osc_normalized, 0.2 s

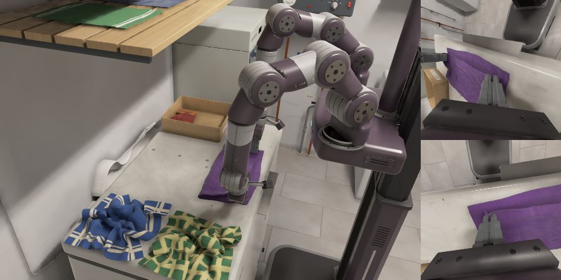R 344 -25 44, 0 0 -100, -7 100 0, 4. L 319 236 44, 0 -65 -76, -3 76 -65, 4. Base. Camera 138 1098 812, 28 -79 -54, -94 -34 2

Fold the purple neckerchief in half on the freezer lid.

[0.000, 0.002, -0.002, -0.005, 0.001, 0.008, 0.94, 0.000, 0.000, 0.000, 0.000, 0.000, 0.000, 0.87, 0.000, 0.000, 0.000]
